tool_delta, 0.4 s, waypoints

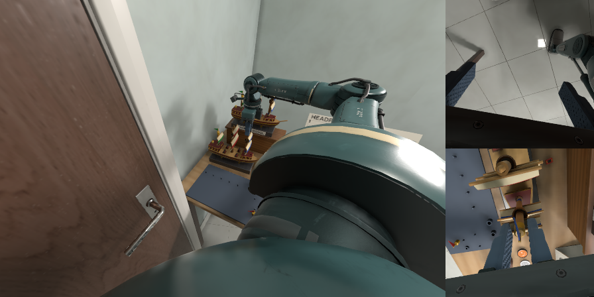R 116 388 560, 1 100 0, 40 -1 91, 21. L -315 545 -375, 0 100 -2, 66 1 75, 110. Base. Head -49 41. Camera 621, 0 66 75, 100 0 0

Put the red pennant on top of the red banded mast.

R497496452500500480500 B500500500
